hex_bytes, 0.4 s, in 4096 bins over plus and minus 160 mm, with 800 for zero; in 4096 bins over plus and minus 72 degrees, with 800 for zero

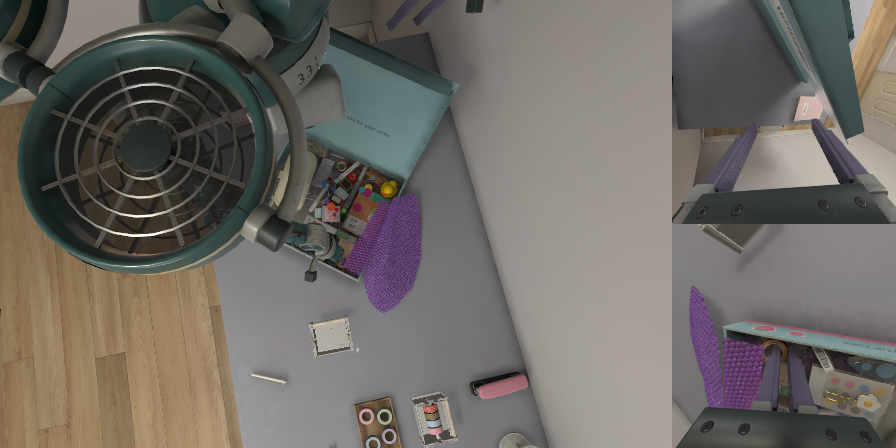R 9 1072 95, 26 96 -13, -86 29 42, 9. L 158 734 592, -48 88 -5, -75 -44 -49, 80. Camera 1111, 0 98 18, 100 0 0

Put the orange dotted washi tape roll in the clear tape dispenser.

7FB85B779800800800E8E800800800800800800000
